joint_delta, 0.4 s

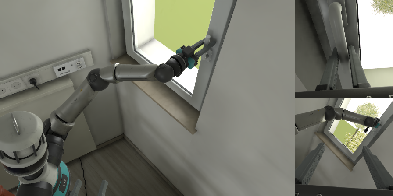R joints 68 37 8 124 -62 81 -13, 259 -82 1528, 15 99 -7, 91 -11 41, 80. L joints -45 144 54 55 -144 52 -108, 637 450 1614, 76 64 11, -65 76 7, 19. Torso joints 398. Camera 426 -289 2235, -2 59 -80, 100 4 0

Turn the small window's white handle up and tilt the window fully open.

R500500499499499500499500 L538454481663407581611481
